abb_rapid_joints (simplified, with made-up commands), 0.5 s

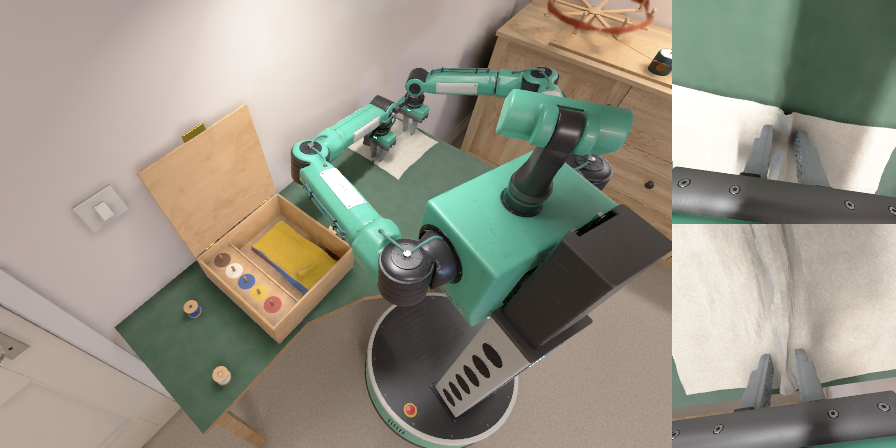R joints 86 37 -98 78 89 -80 -68, 688 -244 13, -1 0 -100, 94 34 0, 24. L joints 86 5 -99 73 -91 80 -2, 630 -64 13, 0 0 -100, 94 34 0, 24. Torso joints 537. Base. Camera -190 538 1019, 51 -26 -82, -48 -88 -2
T_ROB_R: MoveAbsJ [86.1,36.6,-97.7,78.4,89.2,-79.5,-67.9], v10, fine, tool0;
T_ROB_R: g_MoveTo 23.9;
T_ROB_L: MoveAbsJ [86.1,5.3,-98.6,72.7,-91.4,79.9,-2.2], v10, fine, tool0;
T_ROB_L: g_MoveTo 23.7;
Set_torso [537.3];
Set_base [0.0,0.0,0.0];

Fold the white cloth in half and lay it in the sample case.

T_ROB_R: MoveAbsJ [85.9,36.6,-97.7,78.2,89.2,-79.3,-68.0], v10, fine, tool0;
T_ROB_R: g_MoveTo 8.4;
T_ROB_L: MoveAbsJ [86.0,5.1,-98.7,72.4,-91.4,79.9,-2.3], v10, fine, tool0;
T_ROB_L: g_MoveTo 9.5;
